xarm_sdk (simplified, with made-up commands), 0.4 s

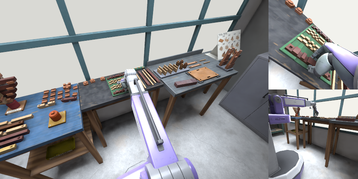R 695 -70 846, -8 0 -100, 100 2 -8, 18, tips 15 29 122, 23 63 123, 6 63 122, -8 28 65, -17 31 56. Base. Camera 32 137 1487, 67 -30 -68, -41 -91 0
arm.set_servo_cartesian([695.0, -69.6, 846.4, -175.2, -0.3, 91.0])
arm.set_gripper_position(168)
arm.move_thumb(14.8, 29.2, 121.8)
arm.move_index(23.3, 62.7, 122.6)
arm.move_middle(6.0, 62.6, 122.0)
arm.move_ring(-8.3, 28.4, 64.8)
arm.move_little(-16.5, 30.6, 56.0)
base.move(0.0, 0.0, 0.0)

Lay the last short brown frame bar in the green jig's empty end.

arm.set_servo_cartesian([691.5, -70.3, 844.4, -180.6, -0.1, 91.0])
arm.set_gripper_position(32)
arm.move_thumb(16.2, 40.8, 118.4)
arm.move_index(22.8, 58.2, 121.4)
arm.move_middle(5.8, 59.0, 120.8)
arm.move_ring(-8.5, 28.6, 62.7)
arm.move_little(-16.1, 30.5, 57.5)
base.move(0.0, 0.2, 0.0)
